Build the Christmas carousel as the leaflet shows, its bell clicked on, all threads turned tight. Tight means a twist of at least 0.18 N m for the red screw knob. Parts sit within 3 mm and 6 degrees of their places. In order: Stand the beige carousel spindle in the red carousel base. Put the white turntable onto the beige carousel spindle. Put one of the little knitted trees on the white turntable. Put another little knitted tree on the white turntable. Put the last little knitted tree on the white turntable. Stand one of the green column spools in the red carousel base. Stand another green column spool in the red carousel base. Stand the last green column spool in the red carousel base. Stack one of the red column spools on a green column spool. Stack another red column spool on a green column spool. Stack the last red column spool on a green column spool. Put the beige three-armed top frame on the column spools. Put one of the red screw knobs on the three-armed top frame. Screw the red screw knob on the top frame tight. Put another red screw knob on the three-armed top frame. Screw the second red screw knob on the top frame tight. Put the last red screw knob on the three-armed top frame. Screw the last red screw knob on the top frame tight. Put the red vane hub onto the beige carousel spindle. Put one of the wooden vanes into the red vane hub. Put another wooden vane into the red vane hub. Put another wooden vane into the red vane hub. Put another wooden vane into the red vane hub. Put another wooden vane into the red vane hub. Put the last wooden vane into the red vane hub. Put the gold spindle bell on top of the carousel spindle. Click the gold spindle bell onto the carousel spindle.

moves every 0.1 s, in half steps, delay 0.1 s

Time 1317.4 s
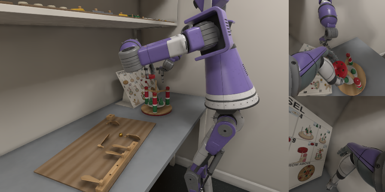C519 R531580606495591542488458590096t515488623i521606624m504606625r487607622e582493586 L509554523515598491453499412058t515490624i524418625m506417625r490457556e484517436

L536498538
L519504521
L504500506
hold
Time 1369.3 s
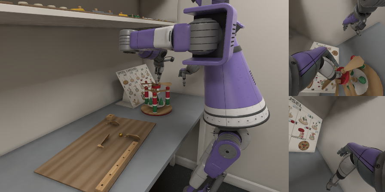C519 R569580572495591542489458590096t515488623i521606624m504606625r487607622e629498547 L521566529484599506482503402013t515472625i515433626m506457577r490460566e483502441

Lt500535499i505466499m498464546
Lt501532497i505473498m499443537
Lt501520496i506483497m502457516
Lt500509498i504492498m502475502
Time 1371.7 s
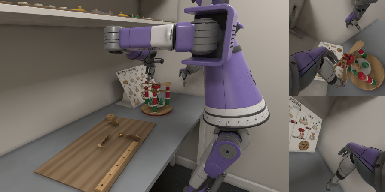C519 R569580572495591542489458590072t515488623i515605624m506543574r490541566e629498547 L500563511481596519475514404058t515493624i523421625m506420625r490460566e470501414

L430542436514510505500t500488500i500512500m500512500e482528403
L430544436514510505500t500489500i500512500m500512500
L430544436516510505500t500490500i500505500m500505500
L432548438516510505500t500490500i500505500m500506500
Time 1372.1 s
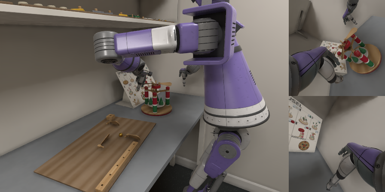C519 R569580572495591542489458590072t515488623i515605624m506543574r490541566e629498547 L485572497479593531467523408030t515479624i523435626m506434626r490460566e468507393

L430552438516510505500i500501500m500501500
L432552440514510505500t500498499i500505499m500504499r500500499
R500500500 L432556440514510505500t500499500i500501500m500501500r500499500
L434556442514508505500
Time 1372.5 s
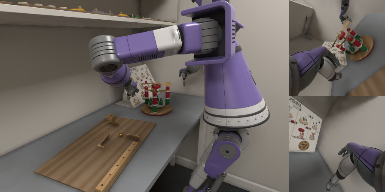C519 R569580572495591542489458590072t515488623i515605624m506543574r490541566e629498547 L470584484478587544459532415021t515473624i523438625m506438625r490460566e469510380

L436558442514508503500t500495499i500501499m500501499r500500499
L436562444512508503500t500499500i501500500m500501500r500501500
L441562450510508503500t500499500i500501500m500501500
L449562455510506503500t500496500i500502500m500502500r500500499
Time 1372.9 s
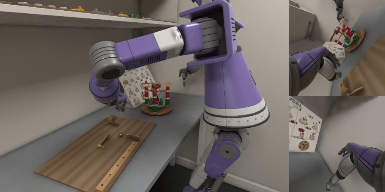C519 R569580572495591542489458590072t515488623i515605624m506543574r490541566e629498547 L456597472479582553453539421018t515471624i524438625m506438625r490460566e471516378

L462556464508504503500t500499500i500499500m500499500r500499500
L474548476t500499500i500499500
L487530489502500502500r500500501
L496510498
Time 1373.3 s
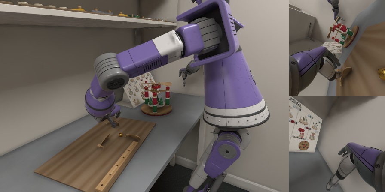C519 R569580572495591542489458590072t515488623i515605624m506543574r490541566e628498547 L450607466479579557450542424017t515469624i524438625m506437625r490459566e472524380

L500500500500500500500
L500500500
hold
L500502502
L503514508
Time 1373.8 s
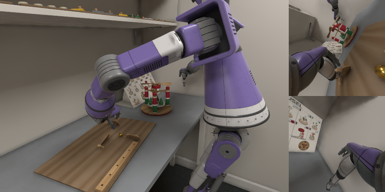C519 R569580572495591542489458590072t515488623i515605624m506543574r490541566e628498547 L450607466479579557450542424017t515469624i524438625m506437625r490460566e473524380

L505528516500500498500
L507536518
L507534514
L505522508
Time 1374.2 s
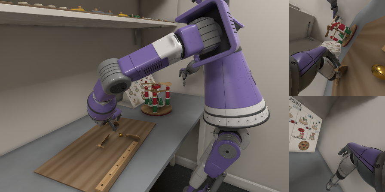C519 R569580572495591542489458590072t515488623i515605624m506543574r490541566e628498547 L451613469480580557451542424017t515469624i524438625m506437625r490460566e474530385

hold
hold
hold
Rt500505501i500491501 Lt500496500i500504500m500505500
Rt500510501i500485501
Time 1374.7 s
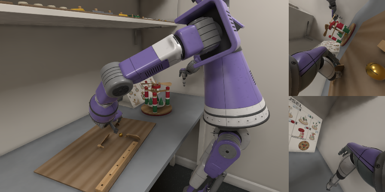C519 R569580572495591542489458590071t515488623i515605624m506543574r490541566e628498547 L452615470479579557451542424017t515469624i524438625m506437625r490460566e474531386

Rt500511501i500485501 Lt500496500i500504500m500505500
Rt500513500i500487500 Lt500496500i500505500m500505500
Rt500513500i500487500 Lm500505500
Rt500512500i500488500 Lt500496500i500505500m500505500
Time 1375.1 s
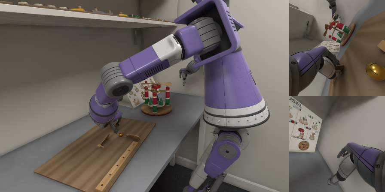C519 R569580572495591542489458590047t515503624i515585625m506543574r490541566e628498547 L452615470479579557451542424005t515464624i524444625m507444625r490460566e474531386

Rt500513500i500488500 Lt500496500i500505500m500504500
Rt500511500i500488500 Lt500496500m500503500
Rt500510500i500490500 Lt500497499i499501499m500502499
Rt500509500i500495500 Lt501493497i498503498m499503497r500500498
